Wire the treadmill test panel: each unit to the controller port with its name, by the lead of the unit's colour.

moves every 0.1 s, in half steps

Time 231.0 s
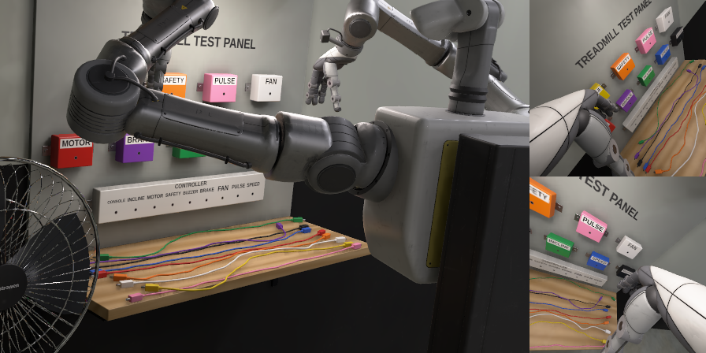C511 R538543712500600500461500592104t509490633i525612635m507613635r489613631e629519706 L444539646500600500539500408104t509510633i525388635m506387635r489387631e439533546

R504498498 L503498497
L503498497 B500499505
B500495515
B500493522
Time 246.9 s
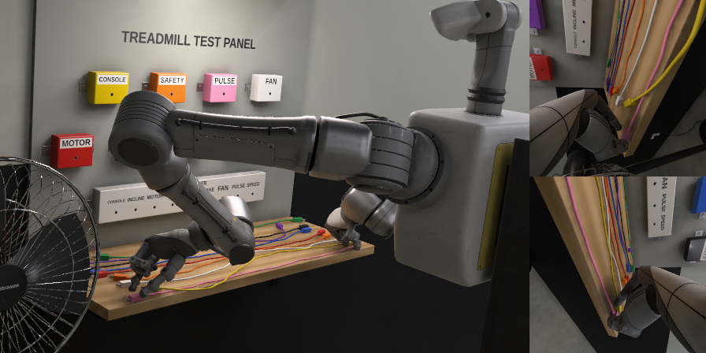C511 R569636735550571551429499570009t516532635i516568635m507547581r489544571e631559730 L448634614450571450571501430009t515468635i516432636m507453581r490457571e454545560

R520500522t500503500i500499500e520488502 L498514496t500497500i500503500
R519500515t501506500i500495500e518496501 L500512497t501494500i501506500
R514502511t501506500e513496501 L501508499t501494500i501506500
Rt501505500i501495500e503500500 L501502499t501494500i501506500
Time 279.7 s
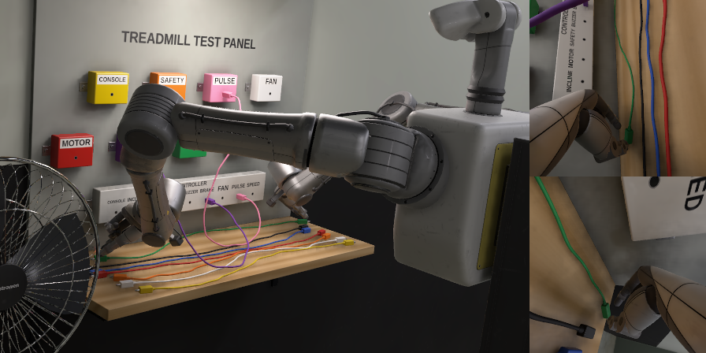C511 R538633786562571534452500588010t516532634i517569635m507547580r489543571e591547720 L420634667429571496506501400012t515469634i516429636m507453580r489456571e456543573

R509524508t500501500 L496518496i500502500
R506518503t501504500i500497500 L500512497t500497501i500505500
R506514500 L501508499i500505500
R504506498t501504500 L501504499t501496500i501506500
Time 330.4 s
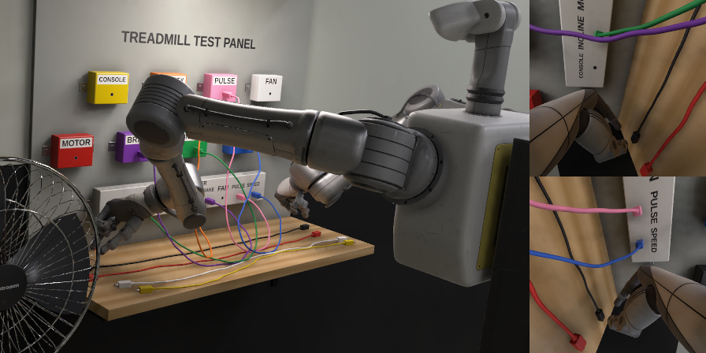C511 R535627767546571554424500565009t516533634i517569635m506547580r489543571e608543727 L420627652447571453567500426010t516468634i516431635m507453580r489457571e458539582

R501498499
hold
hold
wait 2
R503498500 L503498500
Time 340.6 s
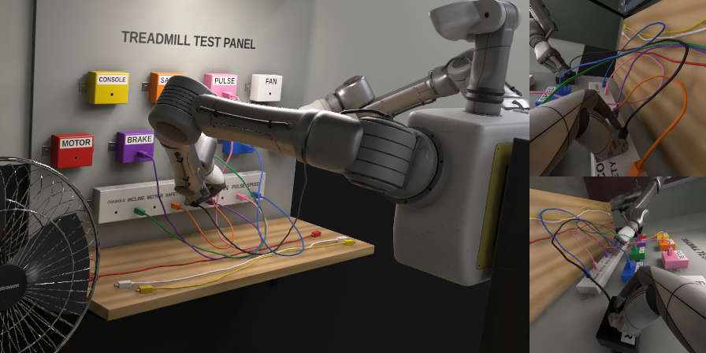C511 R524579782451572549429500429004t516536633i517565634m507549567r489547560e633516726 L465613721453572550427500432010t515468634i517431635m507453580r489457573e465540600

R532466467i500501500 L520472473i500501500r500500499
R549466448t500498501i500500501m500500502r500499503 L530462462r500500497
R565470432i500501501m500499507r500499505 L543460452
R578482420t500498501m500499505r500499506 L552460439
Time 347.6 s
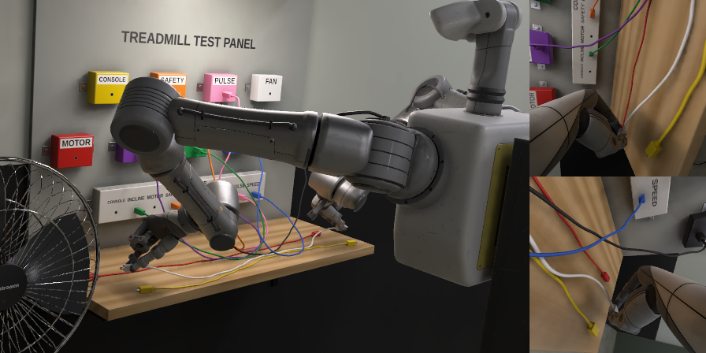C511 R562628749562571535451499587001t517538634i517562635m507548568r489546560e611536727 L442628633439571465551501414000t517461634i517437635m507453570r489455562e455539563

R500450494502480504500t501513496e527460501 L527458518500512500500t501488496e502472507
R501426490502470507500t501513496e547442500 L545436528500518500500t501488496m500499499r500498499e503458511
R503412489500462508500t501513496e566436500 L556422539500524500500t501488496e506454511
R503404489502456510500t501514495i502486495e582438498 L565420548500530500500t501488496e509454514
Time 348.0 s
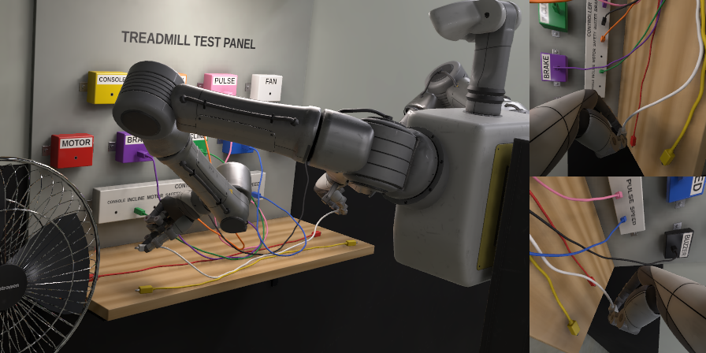C511 R561614747550573547435496576001t517538634i517562635m507548568r489547560e622525727 L450616639435571473539501408001t517461634i517437635m507452568r489453560e455532564

R501406490502456510500t502517494i503483493 L571426556500534500500t501488496e512458525
R500410489500454508500t502520493i504480492 L578438563500536500500t501488496e514464538
R498412487500454508500t502523491i504478490 L581452568500536500500t501488496e513474545
R497414486500454511500t503526490i504475489 L584466574500538500500t501488496e514484555
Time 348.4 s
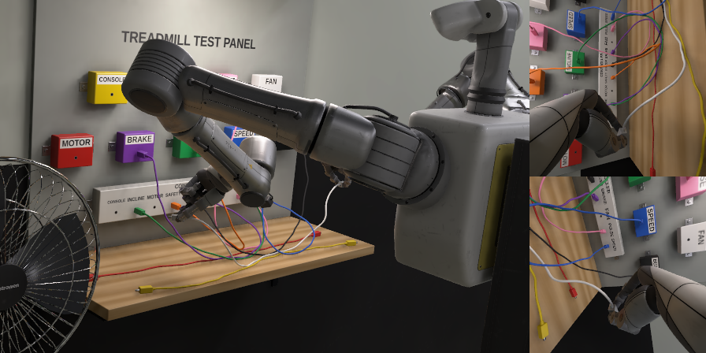C511 R559595745527575561414490550000t517539634i519562635m507548568r489547560e642514725 L465603653430571490515501401001t517461634i517437635m507452568r489453560e458523571

R495416487500454511500t503528488i503473487 L584478577500538500500t501487495i502513495e514490558
R492418485502454510500t503528488 L584488577499538499500t501484494i502516494e517496563
R490418482502454510500t503528488i505473487 L586492578501540499500t502481493i503518493e517500560
R487420482500454511500t503527488 L584492577501540499500t502478491i504521491e520502560
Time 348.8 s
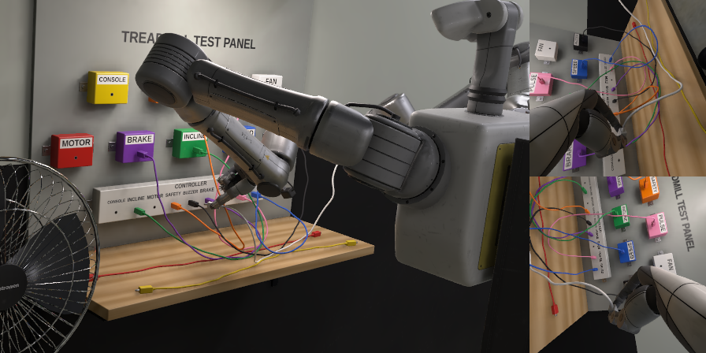C511 R556578743500575566403483519000t517539634i518562635m507548568r489547560e662509720 L483600671430571509487500401000t517461634i517438635m507452568r489453560e462521584

R485422481500452511500t503527488 L583494576501540499500t502475490i504523489e521502556
R482422478500452511500t503528488 L583494578501540499500t503473489i505526488
R478424477500454511500t503527488 L581494580501540499500t503473489i502526487
R470424482500454511500t503527488 L576496583501538499500t503473488e527510559
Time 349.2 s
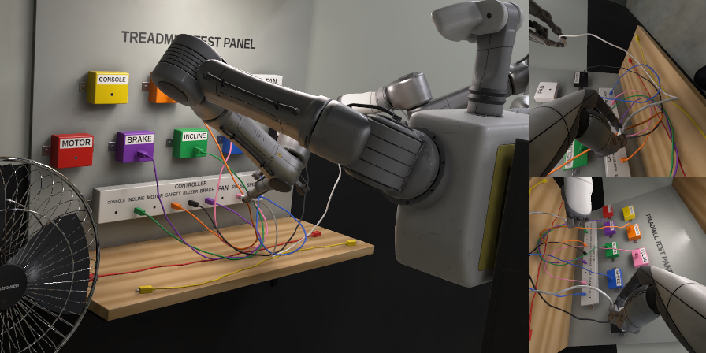C511 R552562738472574562404476486000t517539634i517562635m507548568r489547560e675508714 L501599689435571529459499409000t517461634i518438635m507452568r489453560e467522596

R463426490500454511500t503527488 L567500586501536499500t503473488e530510559
R452428504500452511500t503527488 L544512596500536497500t503473488e525522552
R441438519502452510500t503527488 L514522601500534497500t503473489i504526488e520536543
R429450540502454510500t503527488 L477532600501532499500t503473489e509550531
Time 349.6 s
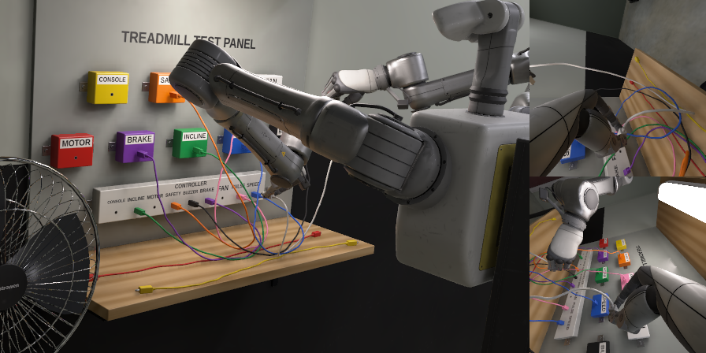C511 R541548738448570548417470454000t517539634i517562635m507548568r489547560e672503713 L512601710445571543437499422000t517461634i518438635m507452568r489453560e473525608

R425468556502458510500t503527488 L450540588501528499500t503473489e502562521
R428482561500468508500t503527488 L437540573501518499500t503473489e500558514
R437492558500478506500t503527488 L438536560t503473488e505552515
R449494548t503527488 L447528544503502500500t503473488e509548520
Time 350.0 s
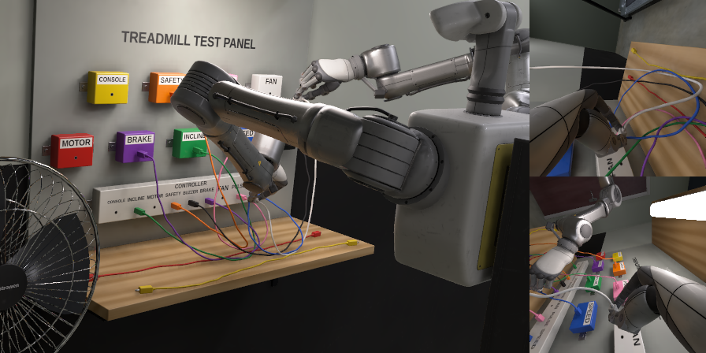C511 R525544751434567534432466435000t517539634i517562635m507548568r489547560e654502718 L501610727451572550427499431000t517461634i518438635m507452568r489453560e474535612

R464494535t503527488 L460520531t503473488e509538517
R479496519t503527488 L475512515t503473488
R490496505501500501500t503524490i505476489 Lt503477490i504523489
Rt502516494i503483493m500501499r500500499 L496498499t502485495i502516494m500499499r500500499
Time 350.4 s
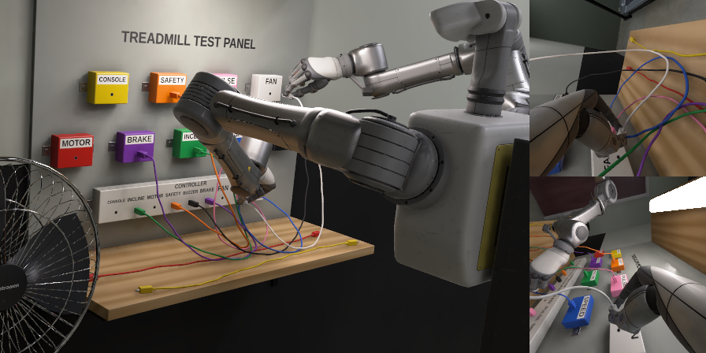C511 R520544757433567533433466434000t517539634i517562635m507548568r489547560e647503720 L496613732452571551427499432000t517461634i517438635m507452568r489453560e475539614

R500498497t501512496i502488495 Lt502489497i502511496
R500498497t501512496i502488496
Rt501512496 L500500497t502488496
Rt501512496 Lr500500501
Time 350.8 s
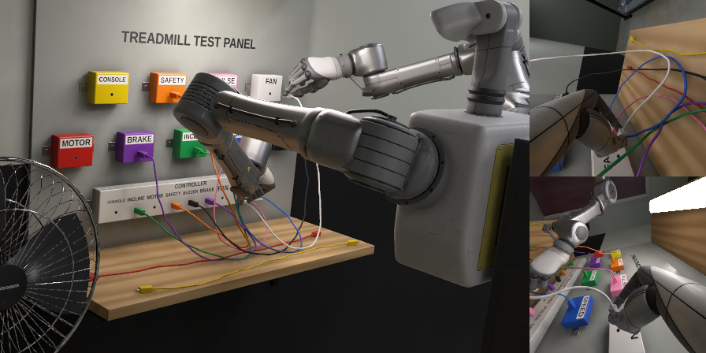C511 R520544757433566533433466434001t517539634i517563635m507549567r489547560e646503720 L496613732451571551427500431001t517462634i517437635m507451567r489453559e475539614

hold
hold
R500498494 L498498496
hold
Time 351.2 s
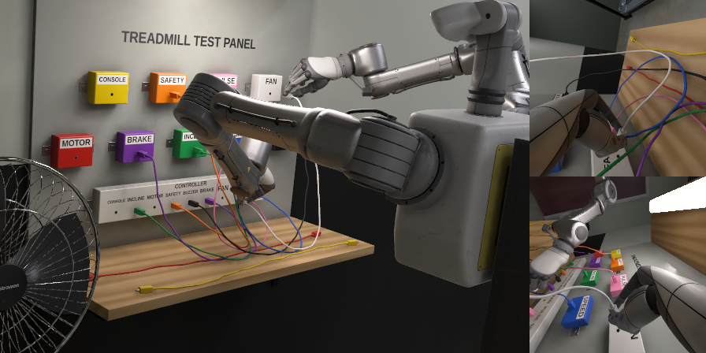C511 R520544757433566533433466434001t517539634i517563635m507549567r489547559e647503720 L496613732451571551427500431001t517462634i517437635m507451567r489453560e475539614

R500498494 L498498496
hold
hold
hold
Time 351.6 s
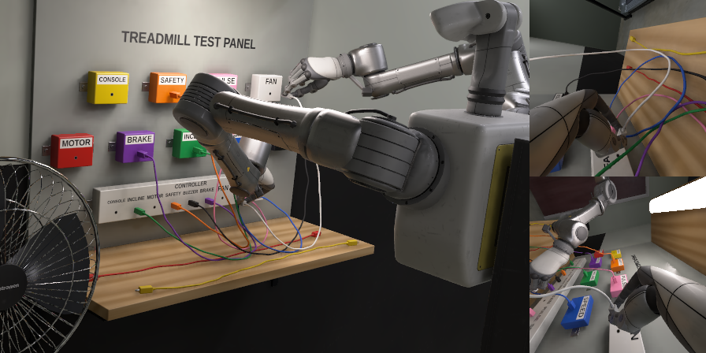C511 R520544756433566533433466434001t517539634i517563635m507549567r489547559e647503720 L495613732451571551427500431001t517462634i517437635m507451567r489453560e475539614

hold
hold
L505498489
L512496481
L519494474
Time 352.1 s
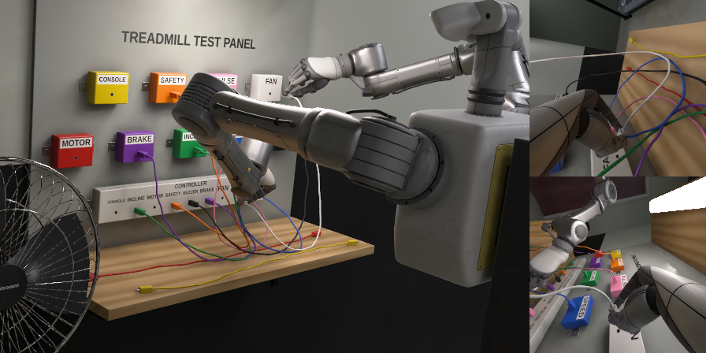C511 R520544756433566533433466434001t517539634i517563635m507549567r489547559e647503720 L497613730451571551427500431001t517462634i517437635m507451567r489453560e474539613

L525494468
L524494465
L522496468t501487496i502512496
L515496478t501487496
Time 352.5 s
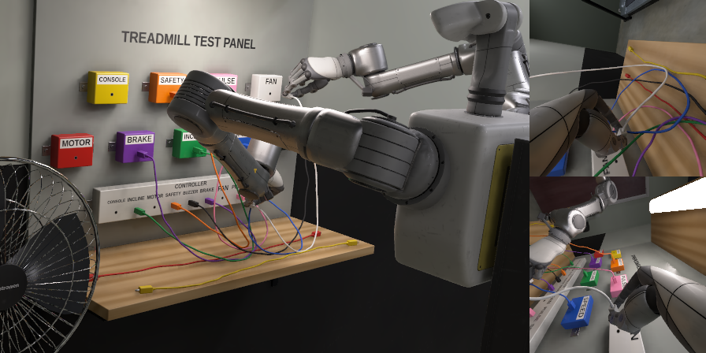C511 R520544756433566533433466434001t517539634i517563635m507549567r489547559e647503720 L501612725451571551427500431001t517462634i517437635m507451567r489453560e472538610

L507498487t501487496
L503498494t501487496
L501498496t501487496
Lt501487496
Lt501487496
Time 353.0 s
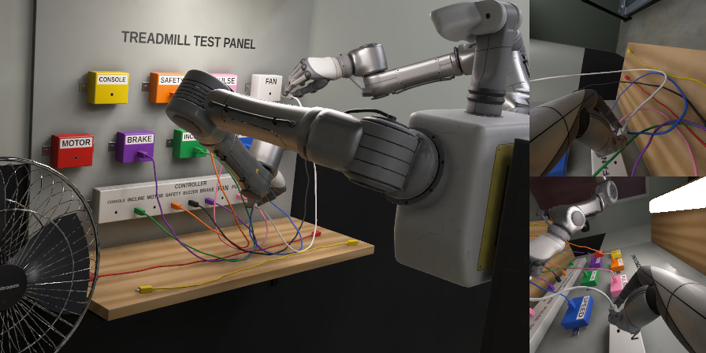C511 R520544756433567533433466434001t517539634i517563635m507549567r489547559e647503720 L502612723451571551427500431001t517461634i518437635m507451567r489453560e472538610

Lt501487496
L493496499t501487496
L484494502t501487496
L475494509t501487496
L469498518t501487496
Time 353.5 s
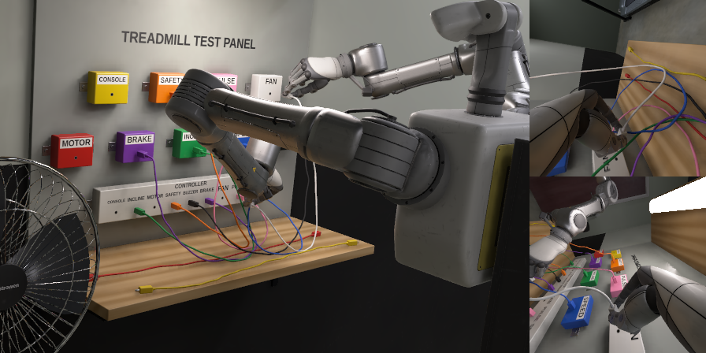C511 R520544756433566533433466434001t517539634i517563635m507549567r489547559e647503720 L499611724451571551427500431001t517461634i517437635m507451567r489453560e472537609

L474502528t501487496
L481506532t501487496
L489506523t501487496
L495502511t501487496
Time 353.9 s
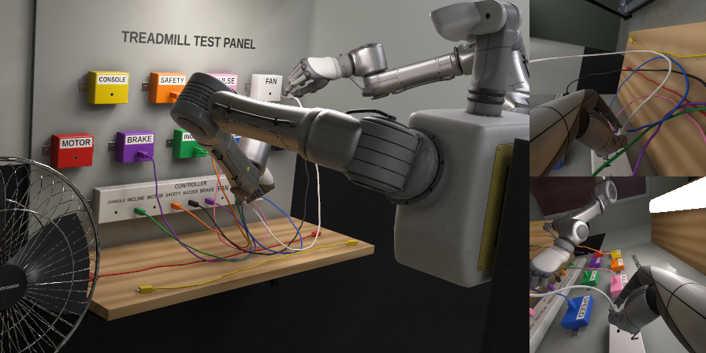C511 R520544756433567533433466434001t517539634i517563635m507549567r489547559e647503720 L495613730452571551427499431001t517461634i518437635m507451567r489453560e474539613

R500496494 L499498501t501487496
Lt501487496
L500498497t501487496
Lt501487496
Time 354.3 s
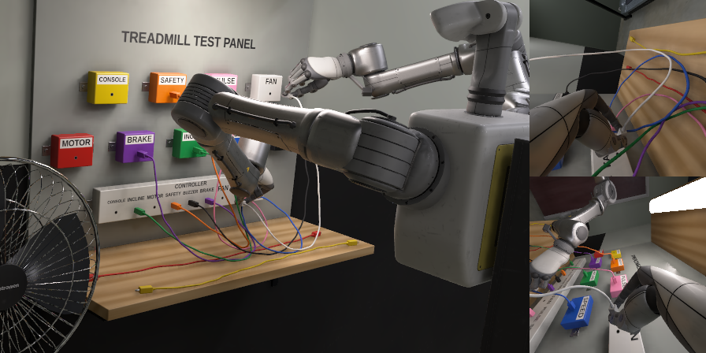C511 R520543756433566533433466434001t517539634i517563635m507549567r489547559e647503720 L495613731452571551427500431001t517461634i518437635m507451567r489453560e474540613

R499498499 L499498499t501487496
R493500507 L492500506499498499500t501487496
R485502516 L482502516t501487496
R478502523 L477502522499496499500t501487496i502513496
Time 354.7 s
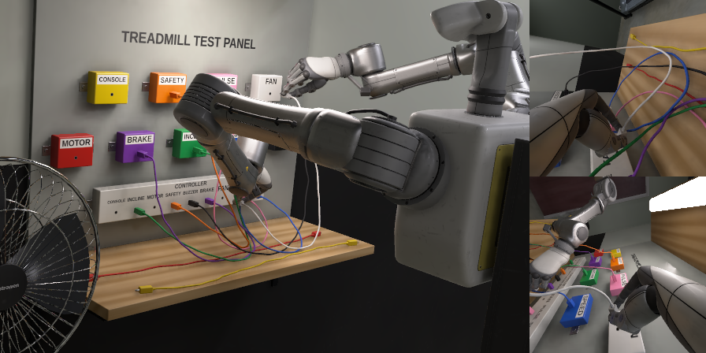C511 R518544758433566533433466434001t517539634i517563635m507549567r489547559e644504721 L493613733451572550428499431001t517461634i517437635m507451567r489453560e475540615

R477502525 L472502523t501487496
R478500520500498500500 L475500521501496499500t501487496
R482498516 L479500516t501486495
R486498509 L486498512t501486495
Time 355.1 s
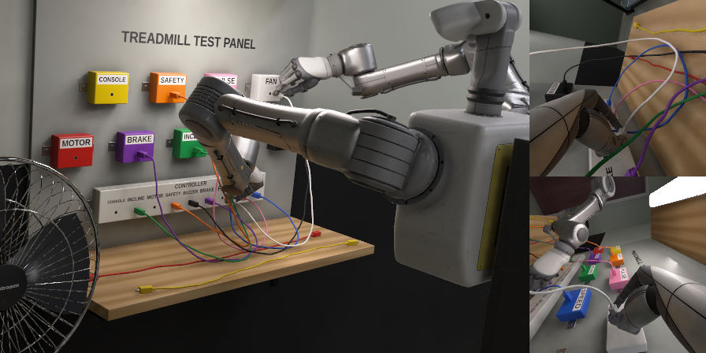C511 R513545764433567532434466434001t517539634i517563635m507549567r489547559e637505722 L488614738451572549430500429001t517461634i518437635m507451567r489453560e478541618

R490498507 L489498509500500500500t501486495
R492498506 L492498506t501487496
R492498506500502500500 L490498505t501487496
R490498505t501511497i502486495r500500501 L483500512t501484495i502517494m500501501
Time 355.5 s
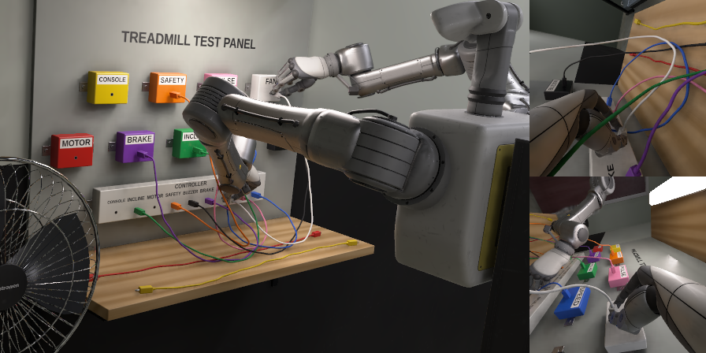C511 R512545765433567532434466434001t517539634i517563635m507549567r489547559e634506722 L486614740451572549429500429001t517461634i518437636m507451567r489453560e479541619

R489500506t501514496i503483494 L478504518t502481493i503519492
R486504512t502518494i504481492 L476506519t502478492i504522491
R482506516t502522492i504479491 L475508521t502475490i504524489
R478508518t503524490i503477489e466506501 Lt503472488i502526488
